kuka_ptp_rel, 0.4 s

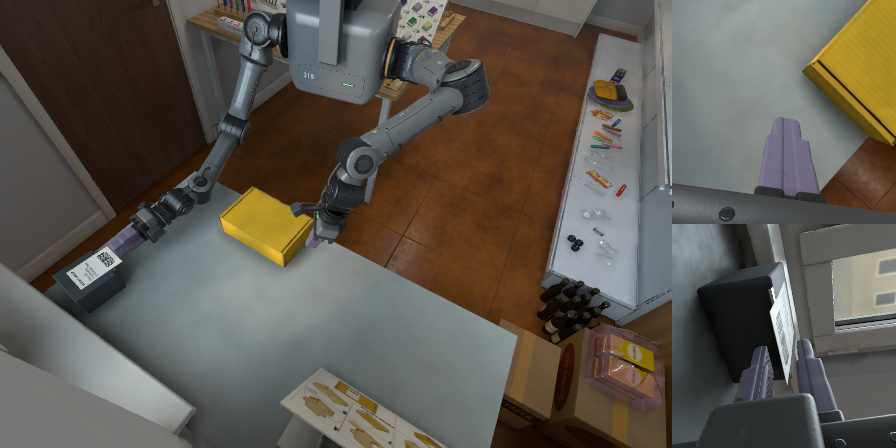R joints 23 13 -13 68 25 -13 -74, 750 -390 851, 93 -35 -11, 10 -4 99, 23. L joints 115 28 -127 85 -45 27 -95, 604 134 950, 12 -32 -94, -94 -34 0, 0. Torso joints 347. Base. Camera 1095 312 1705, -60 -15 -79, -31 95 6

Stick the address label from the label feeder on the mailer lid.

R: PTP_REL {A1 4.08, A2 -0.17, A3 0.12, A4 -6.66, A5 -1.91, A6 2.73, A7 1.33}
R: GRIP(23.0)
